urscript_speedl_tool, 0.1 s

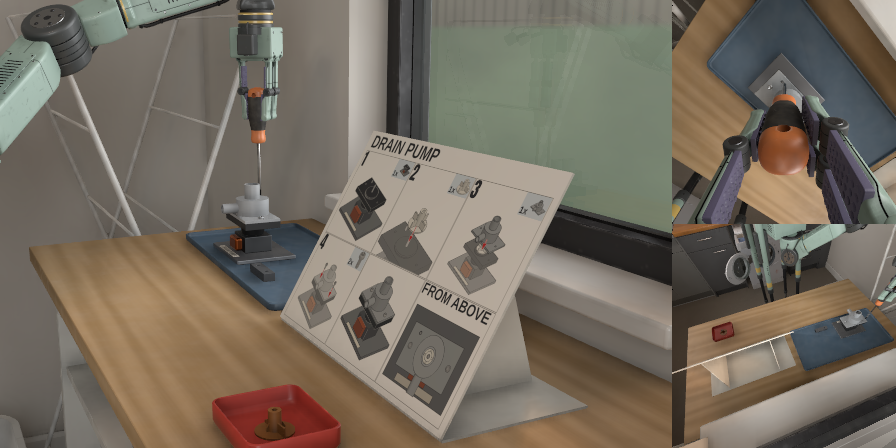R -143 138 1568, 0 100 1, 94 0 -35, 31. Base. Camera 403, 0 22 98, 100 0 0

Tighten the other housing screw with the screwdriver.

speedl(in_tool([0.001, -0.054, 0.006, 0.00, -0.01, -1.60]), a=5)
rq_move(255)
set_base([0.000, 0.000, 0.00])
